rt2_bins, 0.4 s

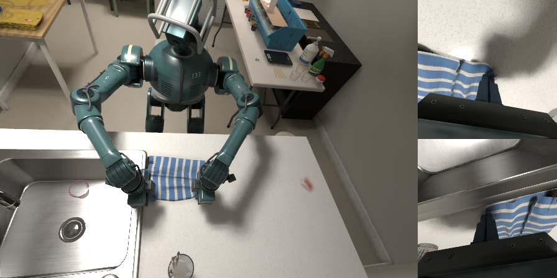R 604 -97 16, 1 35 -94, -100 2 -1, 2. L 600 70 14, 0 -11 -99, 100 -2 0, 2. Base. Camera 849 -53 757, -55 20 -81, 8 98 19

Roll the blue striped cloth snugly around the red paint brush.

0 125 128 141 128 128 128 255 126 128 139 128 128 128 255 128 128 128
